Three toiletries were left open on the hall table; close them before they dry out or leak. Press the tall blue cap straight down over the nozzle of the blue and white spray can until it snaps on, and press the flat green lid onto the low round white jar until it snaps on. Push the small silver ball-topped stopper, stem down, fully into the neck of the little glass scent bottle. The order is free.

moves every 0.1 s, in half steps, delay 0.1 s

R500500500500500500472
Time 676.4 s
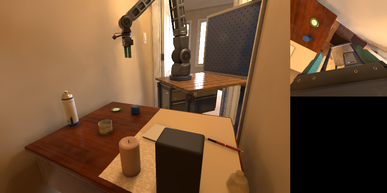C518 R470507513500600500466500594110e562376557

R503510488
R507524470500502500500
R511546443500508500500
R514564421500516502500
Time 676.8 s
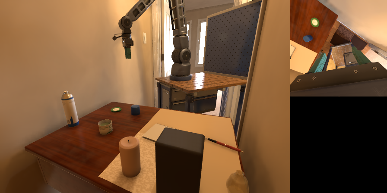C518 R470509510500600500467500594082e561376556

R517578405500524502500
R519584397498532504500
R521588395498538504500
R521588395498542504500
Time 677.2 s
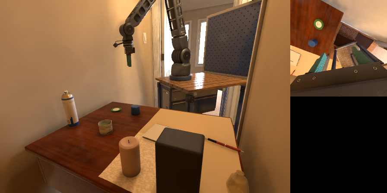C518 R473523494499600500482500598082e551379548

R521588395498542504500
R519588397500544504500
R521590397500544504500
R519592397500544504500
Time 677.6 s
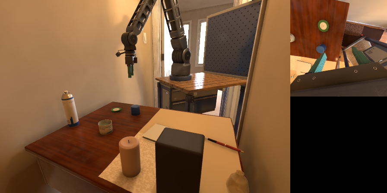C518 R477539476496600501508499600082e541384533

R519592397498540504500
R519592399500538504500
R519592401500534504500
R519592407500528502500
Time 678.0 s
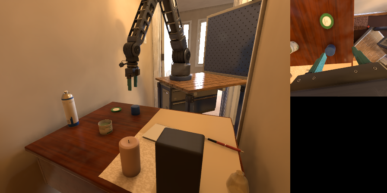C518 R481555458495600502532499595082e535394513

R516584423500518502500
R511568443
R506546468
R501522486498500500500
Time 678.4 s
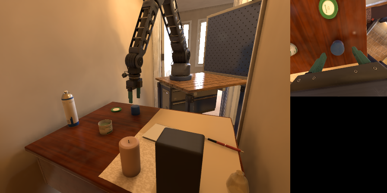C518 R484569445494600504542499591082e533405495

R500508496
hold
hold
R500504500
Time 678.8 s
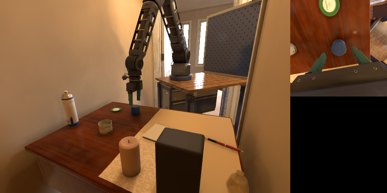C518 R484571444494600503542500591082e532407492

R500528502
R498554502
R498572502
R498570502
